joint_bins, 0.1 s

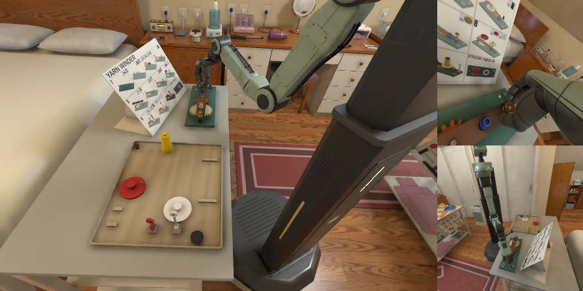R joints -9 16 96 -2 -75 2, 672 110 77, 0 -1 -100, 99 12 0, 33, tips 20 30 148, 31 82 150, 9 83 150, -13 48 80. Torso joints 633. Base. Camera -282 526 630, 62 -35 -70, -45 -89 5

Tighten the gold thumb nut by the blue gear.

134 131 124 148 125 97 72 128 128 128 128 128 128 128 128 128 128 128 128 128 128 128 128
